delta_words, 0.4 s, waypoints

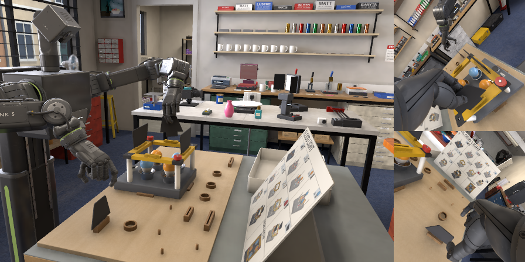R -246 335 708, 0 100 0, 97 0 -25, 41, tips 12 3 98, 12 76 99, 5 36 62, -8 34 56, -18 32 50. L -92 245 1069, 9 99 5, 27 -7 96, 0, tips 14 -32 105, 20 -44 105, 6 -43 105, -9 -36 47, -18 -35 42. Base. Camera 476, 1 26 97, 100 -3 0

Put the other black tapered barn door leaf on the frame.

R right 0 tipaway 0 open 33t502488506i506512506m499540543r500500499l500500499 L right 0 tipaway 0t500487494i499505498m499507497r500500500l500500500 B500500500
